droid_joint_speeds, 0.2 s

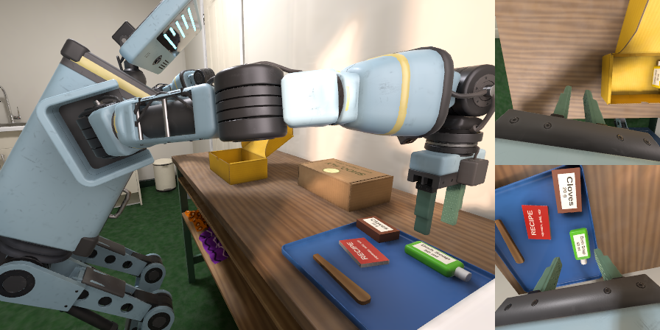R joints 140 60 -111 46 100 -91 -103, 556 -636 88, 0 -1 -100, 100 -3 0, 62. L joints 143 56 -86 117 100 -97 48, 475 254 181, 18 0 -98, -24 -97 -4, 24. Torso joints 305. Base. Camera 111 -840 297, 41 87 -26, 90 -43 -3

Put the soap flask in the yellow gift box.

[-0.25, -0.10, 0.05, -0.21, 0.06, 0.16, 0.03, 0.46, 0.00, -0.01, 0.00, -0.01, 0.00, 0.00, 0.00, 0.78, 0.000, 0.000, 0.000, 0.00]
